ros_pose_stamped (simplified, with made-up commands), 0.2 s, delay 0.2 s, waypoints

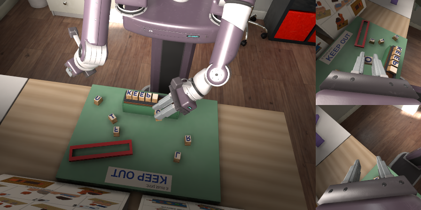R 363 -325 183, -40 -52 -75, -79 61 1, 48. L 485 -20 160, 23 -70 -68, -95 -31 0, 25. Base. Camera 899 -1 765, -59 -3 -81, -13 99 5
right_pose: {position: {x: 0.3634, y: -0.3253, z: 0.1830}, orientation: {x: 0.416, y: -0.839, z: 0.153, w: 0.316}}
right_gripper: {position: 0.0476}
left_pose: {position: {x: 0.4851, y: -0.0201, z: 0.1597}, orientation: {x: 0.742, y: -0.538, z: 0.325, w: 0.235}}
left_gripper: {position: 0.0245}
base: {forward: 0.0000, left: 0.0000, turn_left: 0.000}

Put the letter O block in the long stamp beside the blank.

right_pose: {position: {x: 0.3636, y: -0.3252, z: 0.1830}, orientation: {x: 0.416, y: -0.839, z: 0.154, w: 0.315}}
left_pose: {position: {x: 0.4045, y: -0.0202, z: 0.1597}, orientation: {x: 0.666, y: -0.629, z: 0.290, w: 0.276}}
left_gripper: {position: 0.0205}
